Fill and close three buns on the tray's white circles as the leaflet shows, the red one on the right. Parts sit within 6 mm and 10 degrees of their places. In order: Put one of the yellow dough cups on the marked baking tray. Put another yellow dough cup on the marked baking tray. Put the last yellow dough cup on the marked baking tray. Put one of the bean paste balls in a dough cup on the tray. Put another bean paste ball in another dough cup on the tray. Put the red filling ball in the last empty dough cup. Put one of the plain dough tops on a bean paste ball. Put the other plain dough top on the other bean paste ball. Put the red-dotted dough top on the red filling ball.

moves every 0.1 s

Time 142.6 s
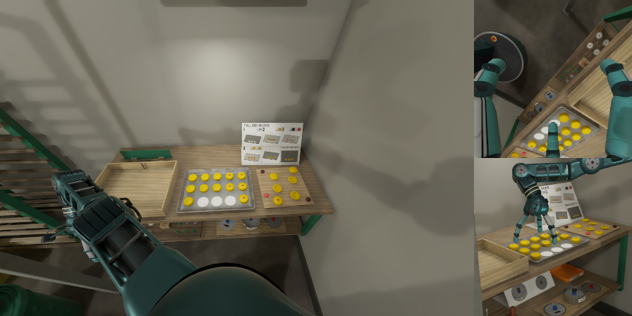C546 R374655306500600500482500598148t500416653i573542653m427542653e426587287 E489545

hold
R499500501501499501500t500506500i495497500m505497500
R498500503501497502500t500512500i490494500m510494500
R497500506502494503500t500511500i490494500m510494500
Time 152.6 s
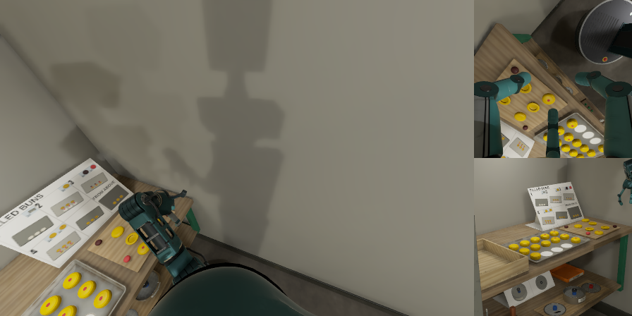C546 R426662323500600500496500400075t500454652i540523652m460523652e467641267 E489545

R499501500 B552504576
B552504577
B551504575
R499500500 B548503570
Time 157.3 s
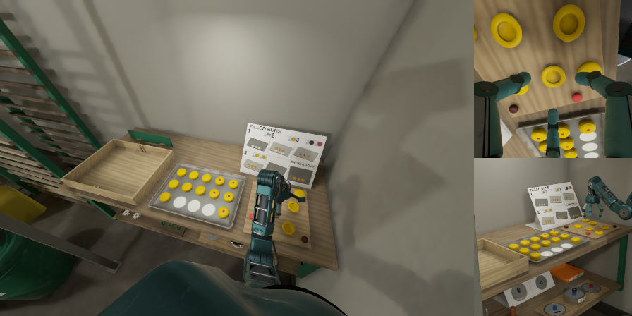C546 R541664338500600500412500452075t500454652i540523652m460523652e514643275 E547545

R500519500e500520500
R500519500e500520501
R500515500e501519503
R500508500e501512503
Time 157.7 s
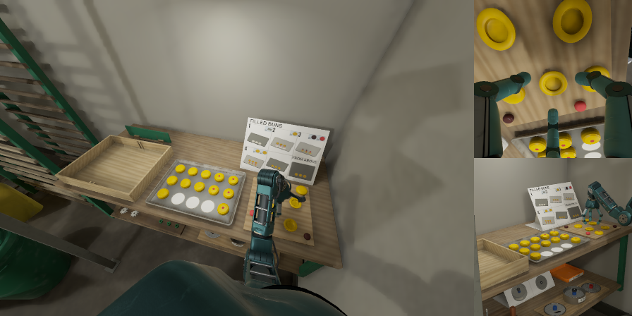C546 R541663338500600500412500452075t500454652i540523652m460523652e514641276 E547545

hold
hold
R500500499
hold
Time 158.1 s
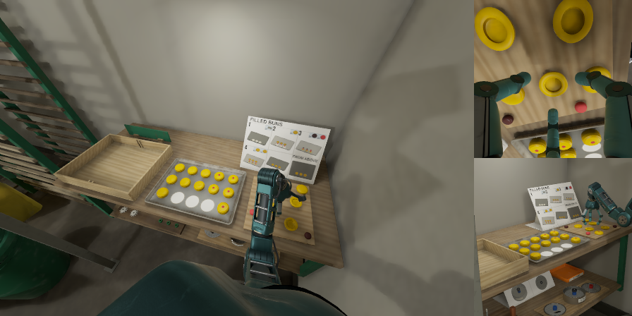C546 R541662338500600500412500452075t500454652i540523652m460523652e514641276 E547545

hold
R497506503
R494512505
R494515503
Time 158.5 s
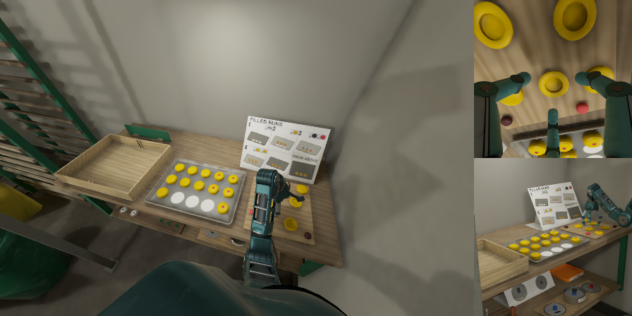C546 R539665339500600500412500452075t500454652i540523652m460523652e513642276 E547545

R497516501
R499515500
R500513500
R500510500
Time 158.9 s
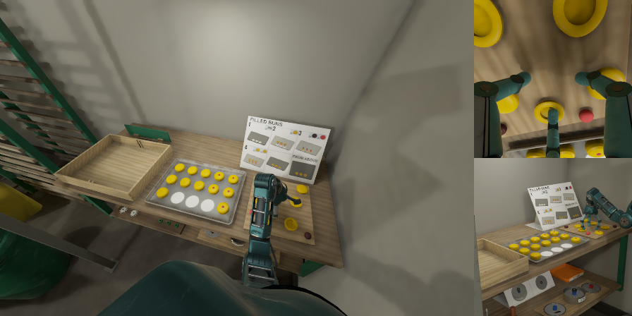C546 R539671340500600500412500452075t500454652i540523652m460523652e513643273 E547545

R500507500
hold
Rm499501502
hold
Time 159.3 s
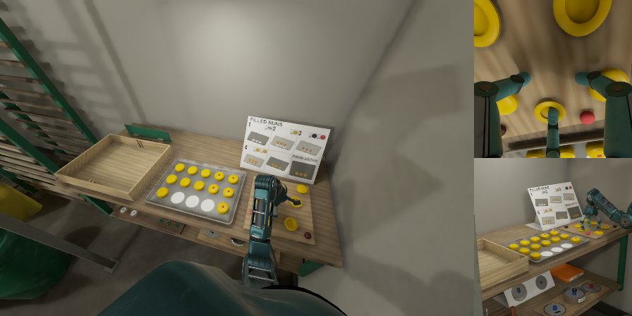C546 R539672340499600501412500452075t500454652i540523652m461523651e513643273 E547545

Rm498501502
Rt500502500i499499501m500500502
R500498499t500504500i495497500m504498501
R500491500t500509498i489494498m511494498
R498480503t500501500i499500500m501500500
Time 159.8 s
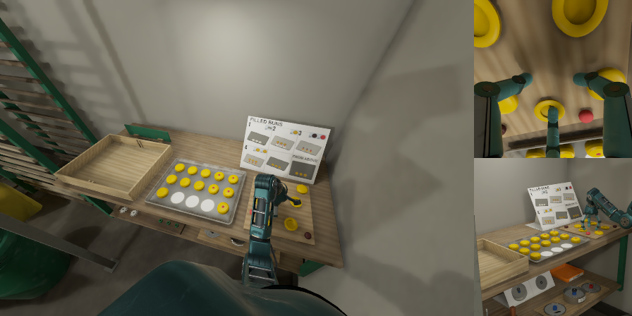C546 R538670340499600500412500452065t500458652i535520652m465520652e513643273 E547545

R494474505t500497500m497502500
R485480512i505503501
R477492519
R479503518
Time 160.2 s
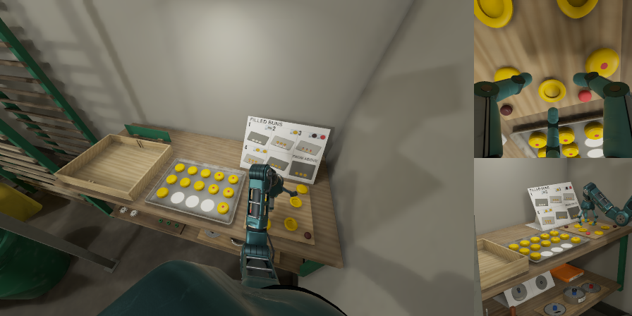C546 R532662345500600500412500452071t500456652i537522652m462522652e511639281 E547545

R486509512
R494508505
hold
hold
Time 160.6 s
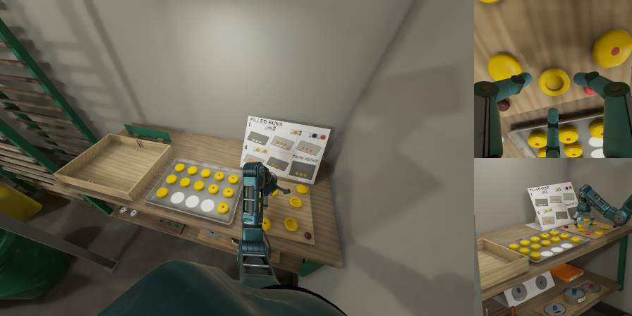C546 R529665348500600500412500452071t500455652i538522652m462522652e509639282 E547545

hold
R500507499
R500514499
R500516499
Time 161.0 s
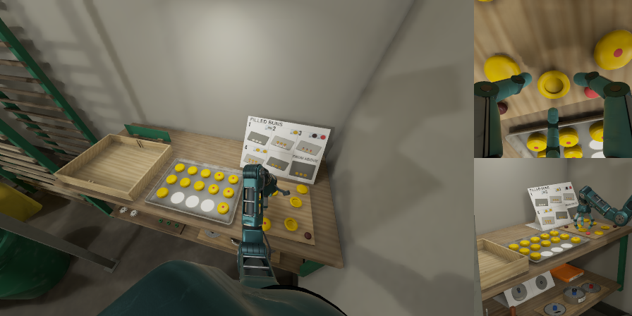C546 R529668348500600500412500452071t500455652i538522652m462522652e509639280 E547545

R500514499
R500510500
R500507500
hold
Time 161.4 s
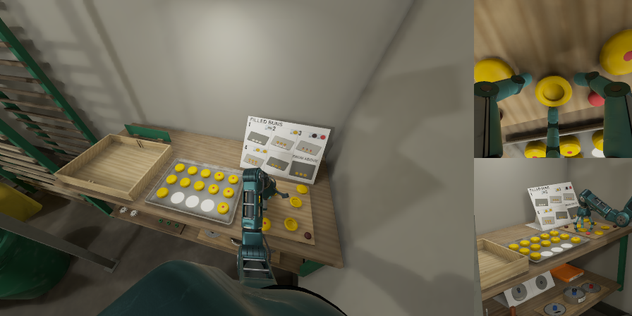C546 R529672348500600500412500452072t500455652i538522652m462522652e509640279 E547545

hold
R500501500t500505500i496497500m505497500
R500500500t500511500i491495500m509495500
Rt500511500i490494500m510494500
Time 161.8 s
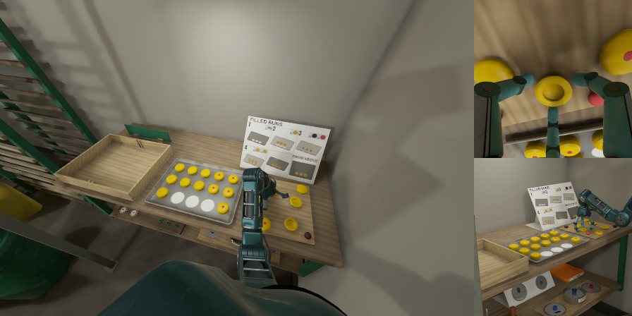C546 R529672348500600500412500452063t500460652i535520652m465520652e509640279 E547545

Rt500511500i490494500m510494500
Rt500501500i499499500m501499500
Rt500503498i496497498m505497498
Rt500503498
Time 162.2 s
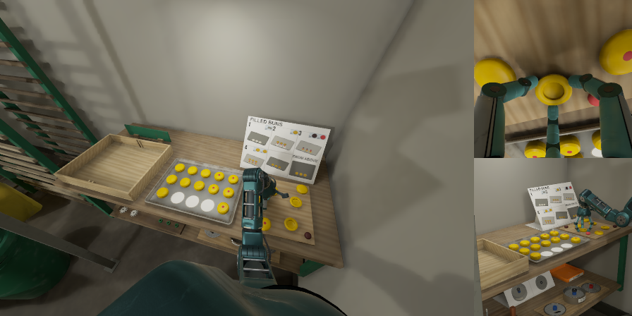C546 R529672348500600500412500452053t500465652i530518652m469518652e509640279 E547545

Rt500506499i494496498m507496498
hold
R500498500
R500492500
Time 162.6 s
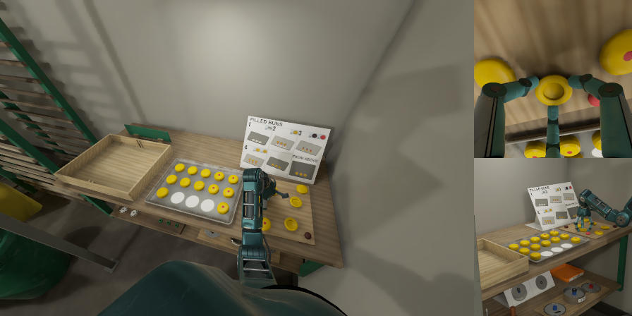C546 R529672348500600500412500452051t500467652i530517652m470517652e509640279 E547545

R500485500
R495477501500498500500
R487472501500495500500
R472474502500492500500
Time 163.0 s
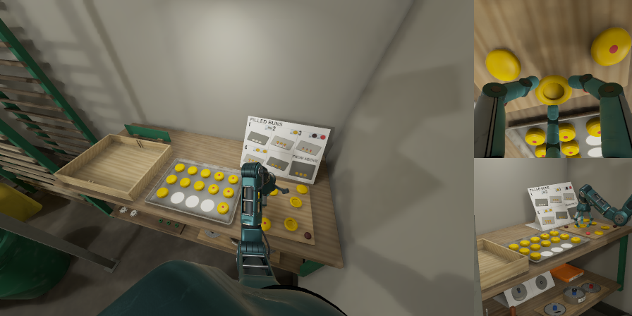C546 R526663348500600500414500449051t500467652i530517652m471517652e508639282 E547545

R459481503500490500500
R451488504499489500500
R449494504499489500500
R448498504500489501500
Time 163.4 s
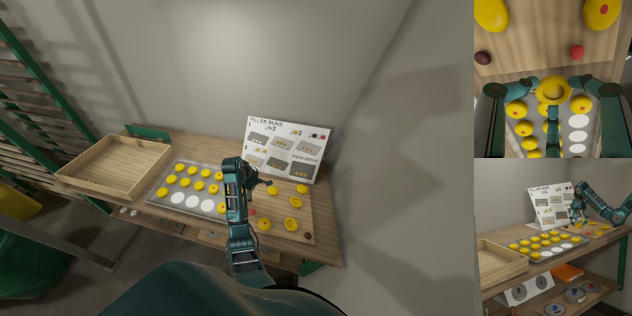C546 R506657350501600500423500436050t500467652i530517652m471517652e500637285 E547545

R448499504500490501500
R449500503500490500500
R449500503500489500500
R449499504500489501500
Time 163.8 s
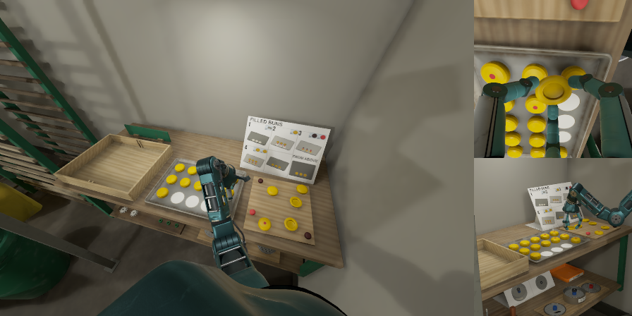C546 R487657351501600500433500426050t500467652i530517652m471516652e490634285 E547545

R448500504500489501500i494496499m504498499
R449500504500490501500
R449500504501490501500
R449500503501489501500
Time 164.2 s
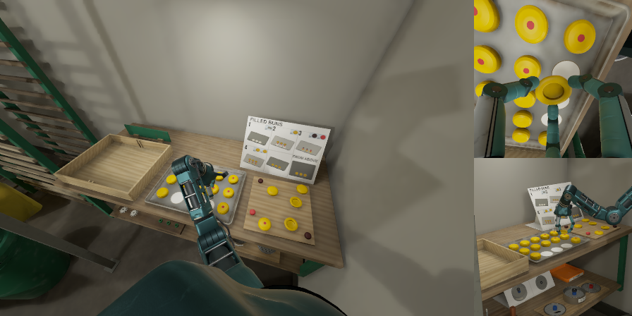C546 R461657354500600500447500415050t500468652i530517652m472516652e479630287 E547545

R448500503500489500500
R449502504500490500500
R450505504500490501500
R454508503500490501500
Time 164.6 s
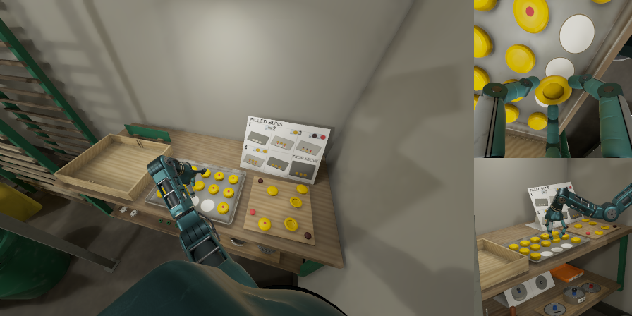C546 R439658355501600499461500408050t500468652i530517652m472516652e468622289 E547545

R459511503501491501500
R469512502501493501500
R480511501501495501500
R490507501m505499499
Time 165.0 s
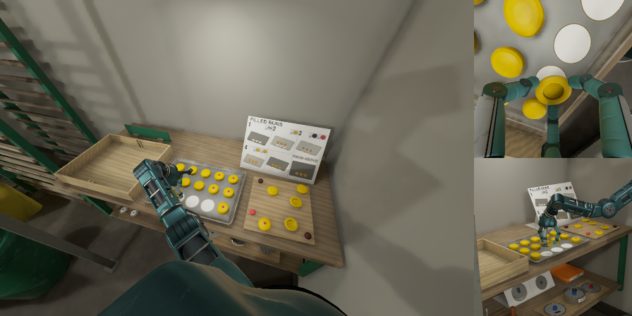C546 R425663356500600500472500404050t500468652i530517652m471516652e462616290 E547545

Rm505499499
Rm505499499
Rm505499499
Rm505499499
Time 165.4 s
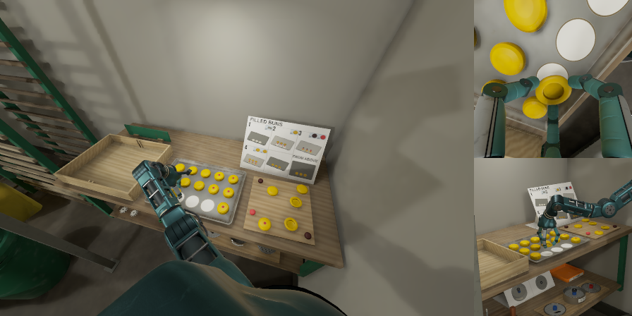C546 R424664357500600500472500404050t500468652i530517652m471517652e461616290 E547545

Rm505499499
R500505500m505499499
R498514501m505499499
R497520501m505499499
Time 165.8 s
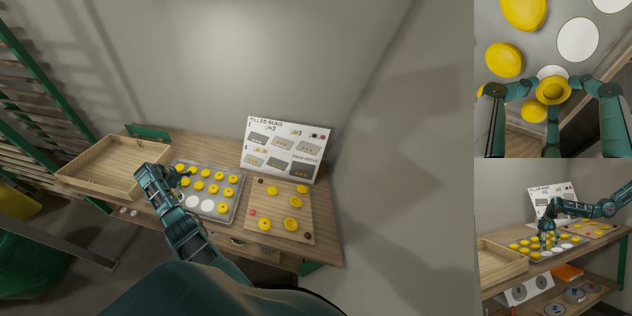C546 R423668357500600500472500404050t500468652i530517652m471517652e461616290 E547545

R498521501500499500500t500503499m505499499
R499518500m505499499
R500512500m505499499
R500506500m505499499
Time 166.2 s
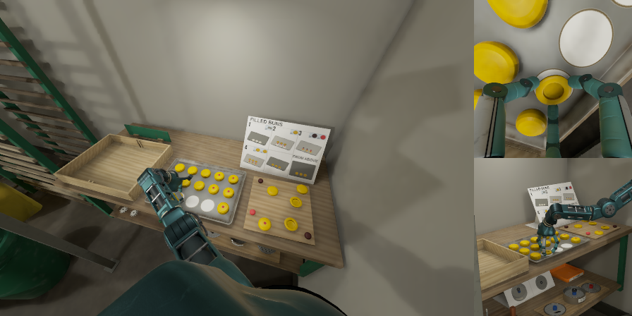C546 R423674357500600500473500404050t500468652i530517652m471517652e461616290 E547545

Rm505499499
Rm505499499
Rm505499499
Rm505500499
Rt500501499i497498499m503500499
Rt500499500i500500501m501500500
Ri501501500m499500500
Rt500499500i502501500m499501500
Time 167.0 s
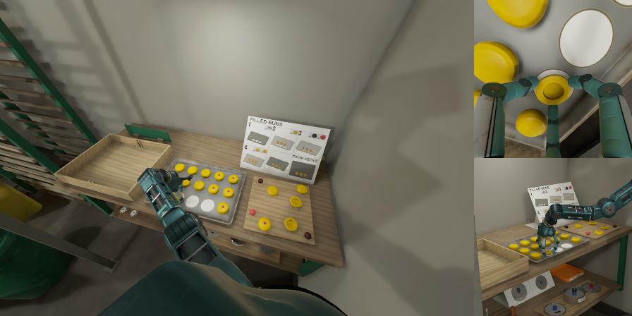C546 R423675357500600500473500404052t500467652i530517652m470517652e461615290 E547545

Rt500498500i503501500m498501500
Rt500497500i503502500m498501500
Rt500490500i509505500m492505500
Ri511506500m490506500
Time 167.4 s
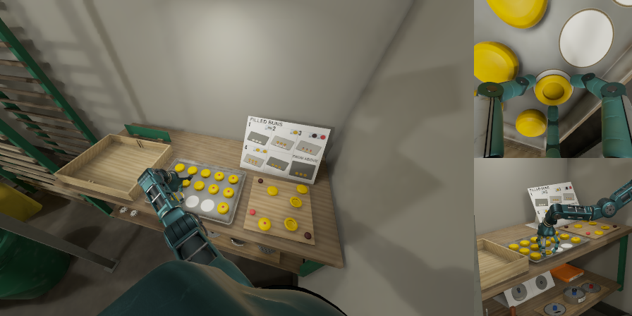C546 R423675357500600500473500404063t500459652i535520652m466520652e461616290 E547545

Ri510506500m489506500
Ri508504500m492505500
R500497500
R500489500
